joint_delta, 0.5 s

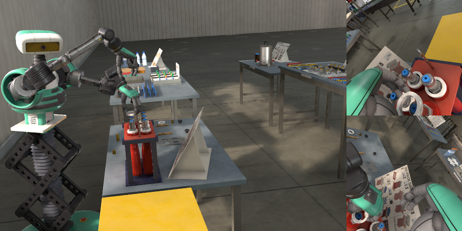R joints 117 44 -83 77 112 -80 -15, 546 -155 534, 0 0 -100, 60 80 0, 59, tips 15 10 124, 24 83 125, 6 83 125, -10 41 66, -21 39 60. L joints 74 8 -60 89 40 -89 43, 530 -93 332, 0 1 -100, -93 37 1, 45, tips 15 -16 124, 24 -76 126, 6 -75 125, -10 -42 56, -22 -42 51. Torso joints 287. Base. Camera 1000 -1754 799, -15 95 -28, 99 14 -5

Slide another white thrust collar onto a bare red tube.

R500500500499500500500501t500500500i500500500m500500500r500500499l500500500 L471511486510480525507486t501482497i499510498m500508498r500500500l500500500 B500500500
